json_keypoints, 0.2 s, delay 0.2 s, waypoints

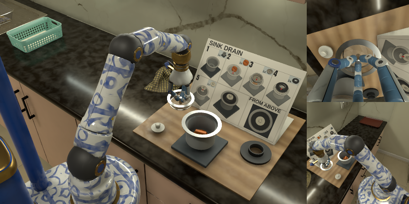R 566 146 107, 1 0 -100, 84 -55 1, 9, tips 0 -12 147, 11 7 146, -11 7 147. Base. Camera -161 -618 954, 47 61 -64, 78 -63 -3
{"arm": {"points": [564.6, 146.5, 226.8, 554.0, 154.3, 106.6, 578.0, 138.5, 106.9], "thumb": [0.0, -11.7, 146.7], "index": [10.9, 6.6, 145.9], "middle": [-10.6, 6.9, 146.8]}, "base": [0.0, 0.0, 0.000]}

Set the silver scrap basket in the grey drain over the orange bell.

{"arm": {"points": [546.3, 89.9, 297.8, 538.1, 94.9, 177.8, 554.8, 83.8, 177.9], "thumb": [0.0, 2.4, 139.7], "index": [-4.2, -2.5, 136.9], "middle": [6.5, -4.1, 135.8]}}
